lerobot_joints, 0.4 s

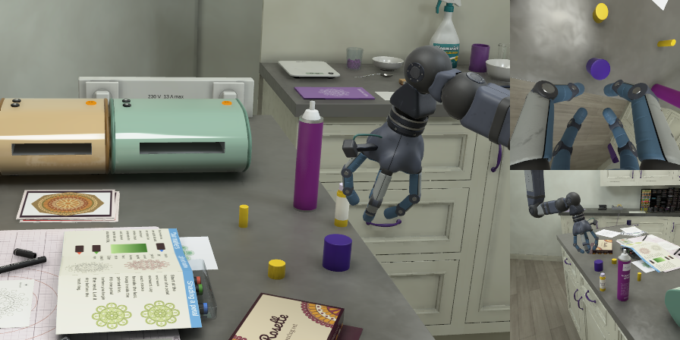R joints -35 -14 126 -2 -94 61, 236 166 120, 25 17 -95, 89 -43 16, 46, tips 0 -33 146, 29 0 146, 0 29 145, -29 0 146. Torso joints 603. Base. Camera -1001 613 619, 93 -19 -33, -18 -98 5
{"j1.pos": -34.6, "j2.pos": -14.1, "j3.pos": 125.7, "j4.pos": -1.7, "j5.pos": -94.2, "j6.pos": 60.8, "grip.pos": 31, "thumb_x.pos": 0.0, "thumb_y.pos": -32.8, "thumb_z.pos": 145.6, "index_x.pos": 29.4, "index_y.pos": 0.0, "index_z.pos": 145.6, "middle_x.pos": 0.0, "middle_y.pos": 29.5, "middle_z.pos": 145.1, "ring_x.pos": -29.4, "ring_y.pos": 0.0, "ring_z.pos": 145.6, "t1.pos": 603.2, "forward.pos": 0.0, "left.pos": 0.0, "turn_left.pos": 0.0}

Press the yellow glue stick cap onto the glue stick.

{"j1.pos": -34.6, "j2.pos": -14.2, "j3.pos": 125.7, "j4.pos": -1.7, "j5.pos": -94.2, "j6.pos": 60.8, "grip.pos": 34, "thumb_x.pos": 0.0, "thumb_y.pos": -33.8, "thumb_z.pos": 146.3, "index_x.pos": 34.2, "index_y.pos": 0.0, "index_z.pos": 146.1, "middle_x.pos": 0.0, "middle_y.pos": 34.0, "middle_z.pos": 146.1, "ring_x.pos": -34.3, "ring_y.pos": 0.0, "ring_z.pos": 146.1, "t1.pos": 603.2, "forward.pos": -0.2, "left.pos": 0.0, "turn_left.pos": 0.0}
